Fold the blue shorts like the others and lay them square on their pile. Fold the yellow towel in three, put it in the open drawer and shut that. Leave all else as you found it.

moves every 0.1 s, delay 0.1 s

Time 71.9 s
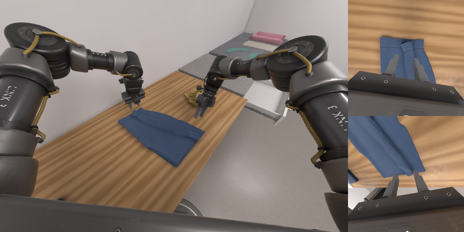C548 R540624363472591468573542554040e581534325 L445622385475594523578506562038e420529335 E505548

hold
hold
R496500498502502498500 L500499498500504500504
R492500496503505497504 L501500496500508500506
R488500494503507496500 L502500495500510499500
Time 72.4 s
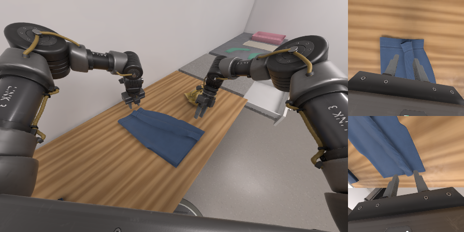C548 R539624362472591469574541554040e581533325 L445622385475594524579506561042e420529335 E505548

R488500493503508496507 L503500494500511499503
R487500493504508495500 L503500494501511499500
R486500493504509495504 L503502493501512500504
R484501492505510494500 L503502493500514500500
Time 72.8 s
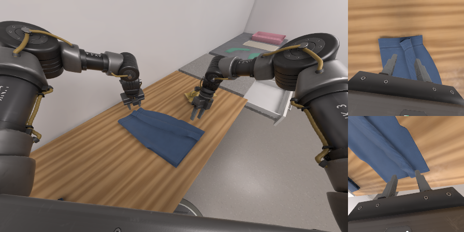C548 R535625360475594476581534548047e583532325 L446622383480594527587505549047e416528334 E505548

R484502491505511494504 L503503492500515500504
R483502490505512494500 L503503492500516499500
R482503490505513494505 L503505491501517499505
R481504489506515493500 L503506492501517499500
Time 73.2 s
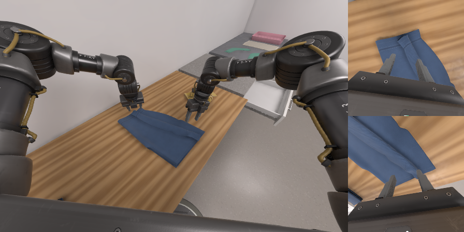C548 R529625357479597485589525538055e583531324 L447623380485594531595505531055e411528333 E505548

R481504489506516493505 L503507492501518499505
R482504489507516493500 L503508492501518499500
R483505488506517493505 L503509492501518498505
R483507488506517493500 L503511492501518498500
